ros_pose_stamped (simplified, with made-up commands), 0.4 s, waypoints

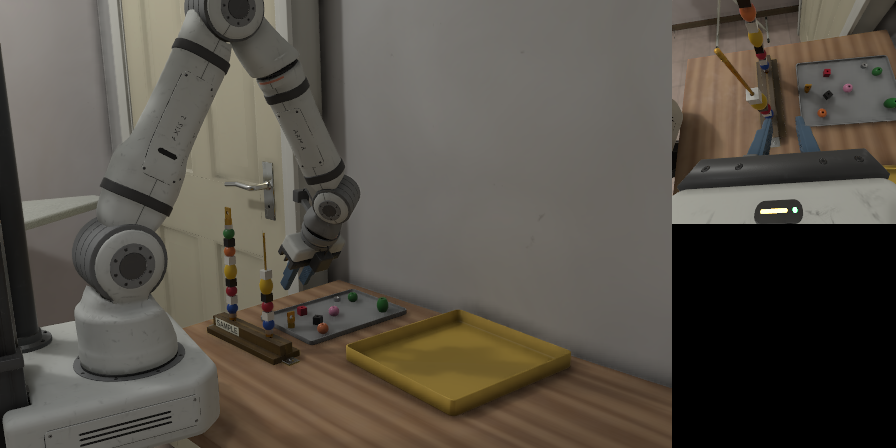R 418 167 154, -11 58 -80, 98 18 0, 33. Base. Camera -159 -1109 614, 45 86 -24, 88 -47 -3
pose: {position: {x: 0.4182, y: 0.1669, z: 0.1541}, orientation: {x: -0.608, y: -0.730, z: -0.199, w: 0.243}}
gripper: {position: 0.0326}
base: {forward: 0.0000, left: 0.0000, turn_left: 0.000}

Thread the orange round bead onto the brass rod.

pose: {position: {x: 0.5054, y: 0.2298, z: 0.0633}, orientation: {x: -0.744, y: -0.617, z: -0.196, w: 0.166}}
